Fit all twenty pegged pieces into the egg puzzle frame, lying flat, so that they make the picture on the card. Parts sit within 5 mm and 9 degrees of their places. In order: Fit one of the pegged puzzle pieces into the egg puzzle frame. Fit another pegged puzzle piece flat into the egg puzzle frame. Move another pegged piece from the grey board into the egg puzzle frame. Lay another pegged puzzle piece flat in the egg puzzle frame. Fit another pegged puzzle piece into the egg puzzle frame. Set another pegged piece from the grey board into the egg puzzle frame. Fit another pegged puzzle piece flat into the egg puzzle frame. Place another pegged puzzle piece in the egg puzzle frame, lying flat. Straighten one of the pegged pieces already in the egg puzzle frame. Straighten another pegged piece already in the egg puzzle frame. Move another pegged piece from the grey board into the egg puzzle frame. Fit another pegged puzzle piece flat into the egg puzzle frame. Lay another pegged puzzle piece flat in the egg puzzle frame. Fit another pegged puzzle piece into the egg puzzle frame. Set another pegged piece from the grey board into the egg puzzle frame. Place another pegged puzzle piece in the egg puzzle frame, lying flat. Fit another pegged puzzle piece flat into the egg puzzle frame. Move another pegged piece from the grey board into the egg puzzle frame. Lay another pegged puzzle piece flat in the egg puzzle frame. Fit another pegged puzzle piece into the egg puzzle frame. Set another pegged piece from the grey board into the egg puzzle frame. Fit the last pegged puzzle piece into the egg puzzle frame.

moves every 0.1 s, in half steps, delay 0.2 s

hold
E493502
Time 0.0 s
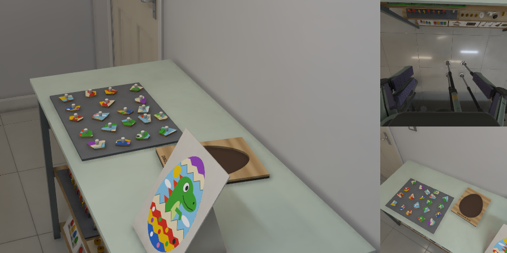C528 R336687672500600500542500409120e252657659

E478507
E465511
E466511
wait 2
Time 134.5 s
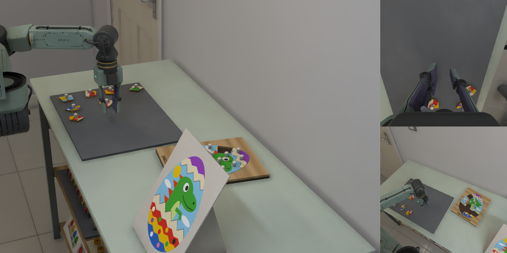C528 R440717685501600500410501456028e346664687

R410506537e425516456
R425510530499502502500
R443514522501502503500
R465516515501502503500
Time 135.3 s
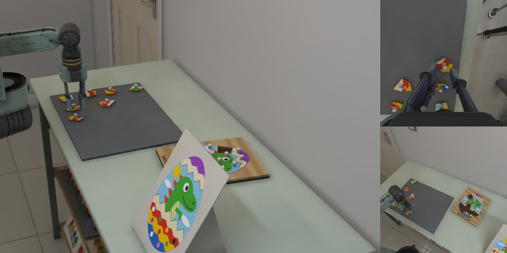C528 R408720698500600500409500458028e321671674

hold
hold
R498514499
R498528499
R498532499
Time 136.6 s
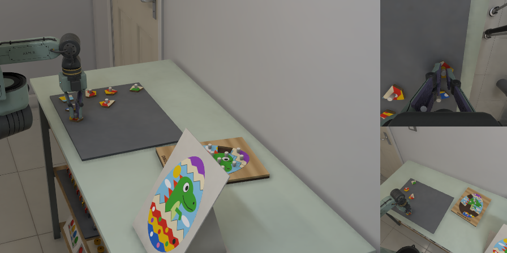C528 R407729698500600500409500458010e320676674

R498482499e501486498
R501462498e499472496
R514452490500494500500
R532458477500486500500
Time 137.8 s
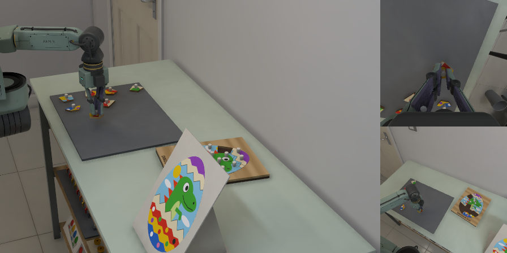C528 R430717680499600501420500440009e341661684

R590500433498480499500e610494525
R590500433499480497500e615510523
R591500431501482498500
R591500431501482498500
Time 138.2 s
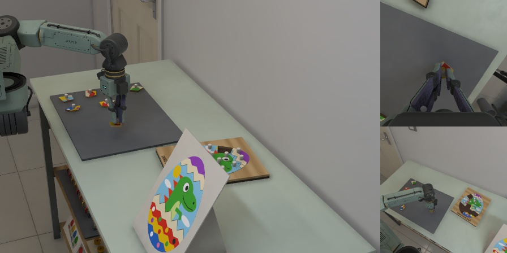C528 R449717665499600500429499430009e363656690

R591500431501482498500e617514500
R594500430498480499500e622520493
R591500431498480499500e616506480
R590500433501480498500e607492469
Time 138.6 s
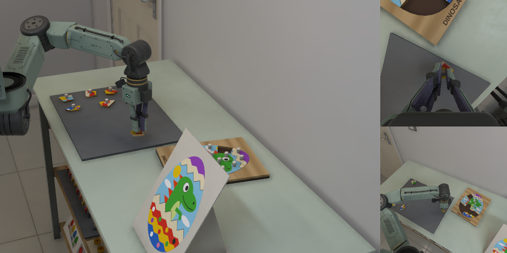C528 R468717651500600501439500421009e387657691

R591500431501482498500e604490461
R590500433501482498500e602492454
R585500437501482498500e589496454
R578502443501480498500e579498452
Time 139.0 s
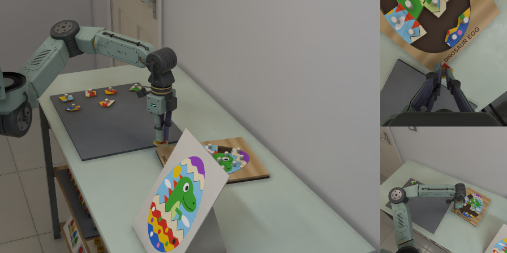C528 R485717638499600500449500414009e412657685

R564506453499480497500e564502459
R551510465499482497500e548504468
R531514479501486498500
R517516487500490500500
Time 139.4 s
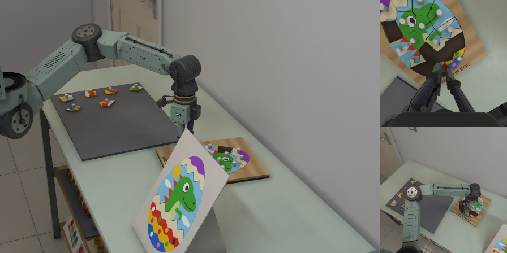C528 R503718624499600500463500407009e429657675

R508514495
R503512499
hold
R499502502
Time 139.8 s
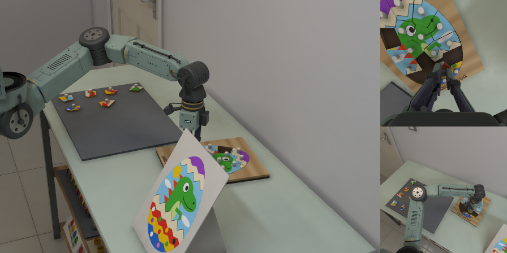C528 R508721621499600500470500404009e434658672

hold
hold
R500516500500494500500
R500530500500490500500
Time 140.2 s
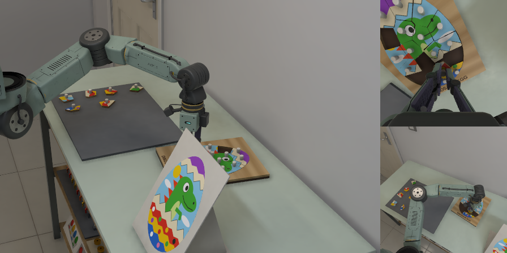C528 R508722621500600500470500405009e434659672

R500534500
R500524500
R500516500
R500512500501500498511e498496499
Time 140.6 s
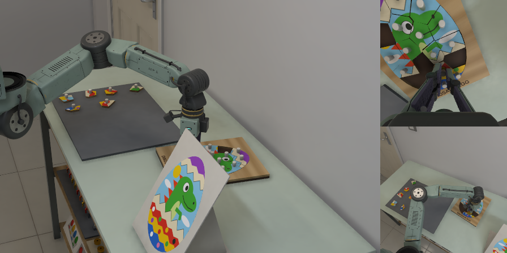C528 R508727621500600500475500403009e434661673

Re498494499
hold
R500500500
hold
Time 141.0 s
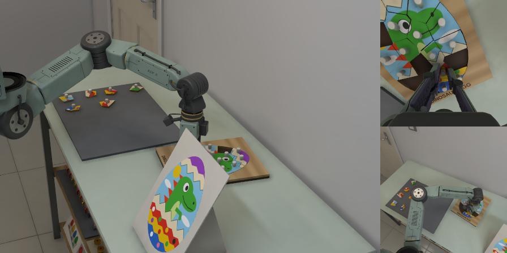C528 R508729621500600500475500403020e434661673

hold
hold
R500480500
R497462503500500500507
R488450515500498500500
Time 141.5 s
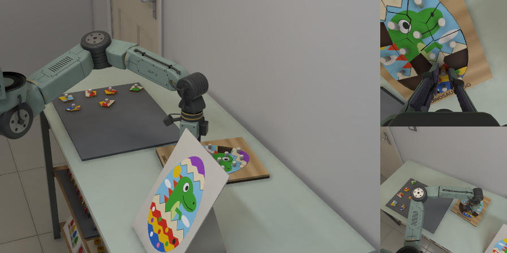C528 R508729621500600500475500403020e434661673

R478456530
R465466549e453478525
R453478564499498502500e440490536
R444486578e428518551
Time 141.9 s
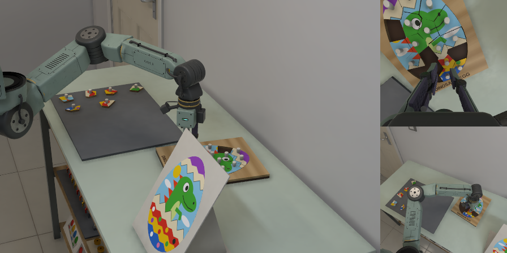C528 R505720625500600500475500403027e431658674

R440494584500498500500e423530553
R438498588500498500500e415518546
R436500589e412508538
R436500587499498502500e414506531
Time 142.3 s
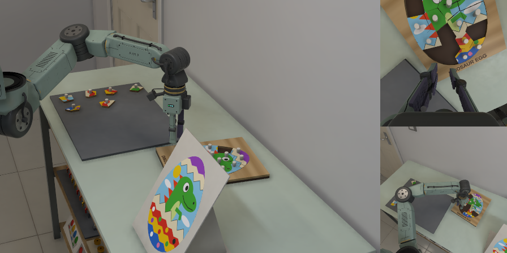C528 R493717641501600500477500403027e416660684

R435502591501496503500e414508526
R436500589e414508520
R434500589e414508515
R436500587500498500500e415508512
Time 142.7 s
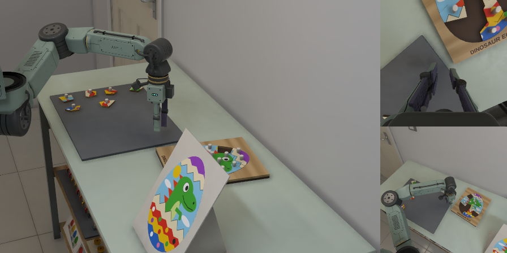C528 R480717660500600500479500402027e398661691

R436500589e417504506
R436500587e422494499
R436500589501498503500e427494495
R436500589502496501500e432502494
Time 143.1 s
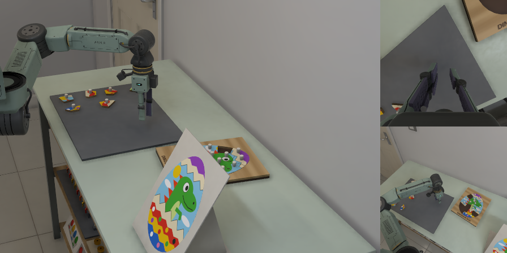C528 R467717678501600500480500402027e380663693

R438500588e438510495
R436500589500498500500e441510493
R436500589e448508492
R436500587502498501500e454508492
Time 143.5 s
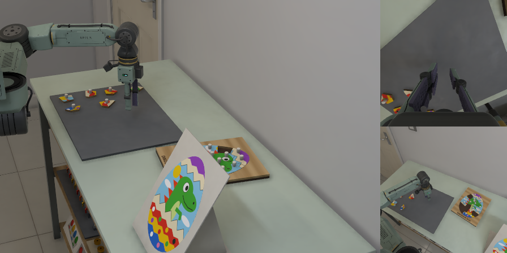C528 R454717697501600500481500402027e365663692

R436500587502498501500e458510491
R440502583e467508492
R444506578500496500500e472510494
R454510562e480512497
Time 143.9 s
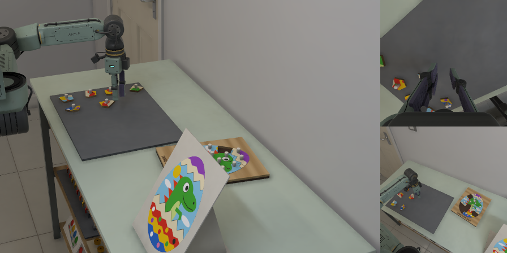C528 R440717715500600500483500402027e355666691

R466514547e484508496
R478518532502498501500e492508499
R487518519
R495514507
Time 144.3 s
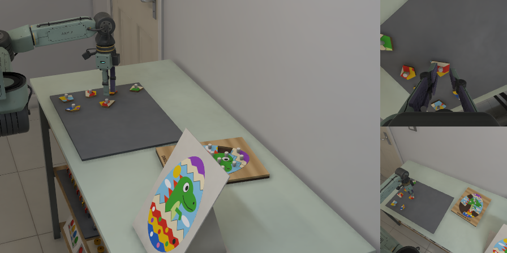C528 R432719727501600499484500401027e350668690

R499510502
hold
hold
hold
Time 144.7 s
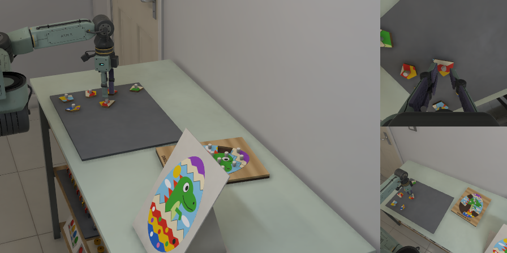C528 R431722728500600500485500401027e349669690

R498514499
R496528499
R498532499
R500526500500500500472
R500516500
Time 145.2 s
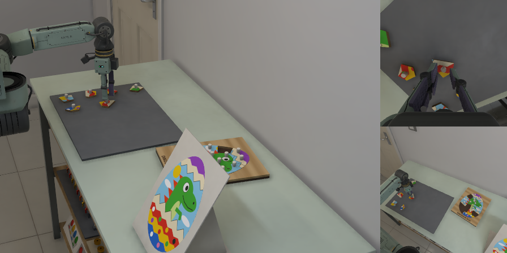C528 R430725728500600500485500401027e349671690

R500510500
hold
hold
hold
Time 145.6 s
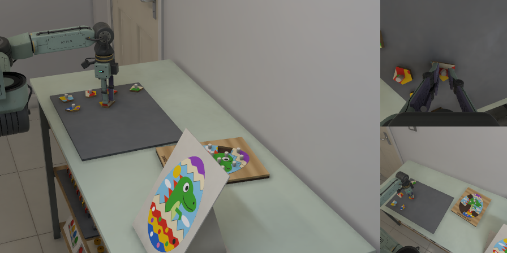C528 R430729728500600500485500401016e348673690

hold
hold
R500480500
R501462498e505476498
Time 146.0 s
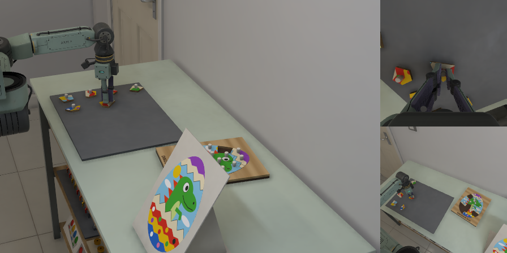C528 R430729728500600500485500401009e348673690

R512454485500498500500e508468496
R525458471500494500500
R542466454499492502500
R554478439499492502500
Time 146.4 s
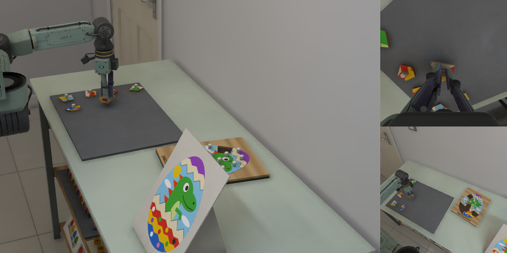C528 R431723727500600500485500401009e349670690

R566488424500492500500e538484507
R570494419500492500500e544482508
R574498414498494499500e550488510
R574500414498494499500e556490510
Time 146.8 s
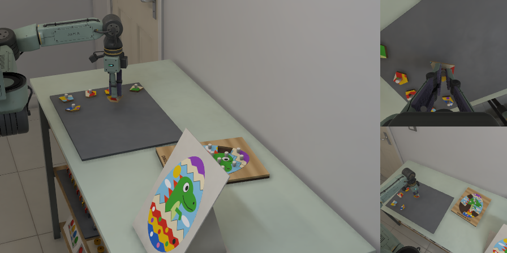C528 R440718717499600500490500400009e355666691

R574500414498492499500e561490507
R574500414500492500500e566488505
R574500414500492500500e571488503
R574500414500492500500e575488499
